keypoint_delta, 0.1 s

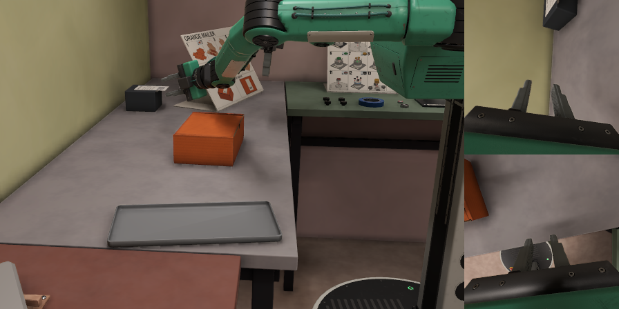R 112 286 1674, -9 100 0, 13 1 99, 30. L -195 324 1597, -82 30 49, 28 95 -12, 35. Base. Camera 465, 0 32 95, 100 -1 0

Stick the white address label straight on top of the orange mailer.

R500500500501499500501500500 L492507501501494507506493510 B500500500
